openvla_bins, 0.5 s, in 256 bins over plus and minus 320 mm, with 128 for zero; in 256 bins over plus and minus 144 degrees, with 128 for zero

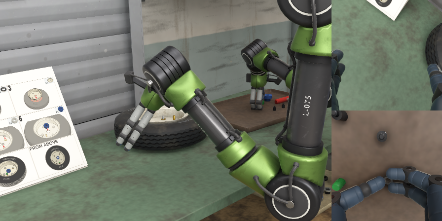R 346 -6 1705, 4 96 29, -40 28 -87, 2, tips 0 -11 130, 12 8 132, -12 8 132. L -67 39 1107, -42 69 59, 36 -47 81, 126, tips 0 75 146, 12 -74 146, -12 -74 146. Base. Camera 505, -4 -96 -29

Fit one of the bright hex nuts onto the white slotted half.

125 119 124 128 128 127 0 128 129 127 128 128 127 128 129 127 128 128 128 128 128 128 255 128 128 128 128 128 128 128 128 128 128 128 128
